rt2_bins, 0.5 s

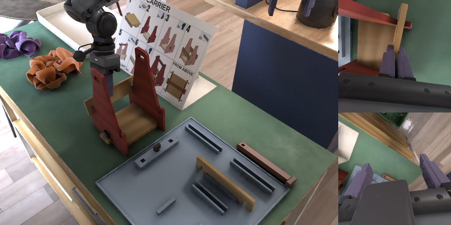R 461 58 1182, 0 0 -100, 0 -100 0, 94. L 298 602 982, -35 0 -94, 68 69 -26, 8. Base. Camera -437 374 1628, 71 3 -70, 4 -100 0

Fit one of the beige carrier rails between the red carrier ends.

0 128 128 128 128 128 128 0 128 128 121 128 128 128 255 128 128 128
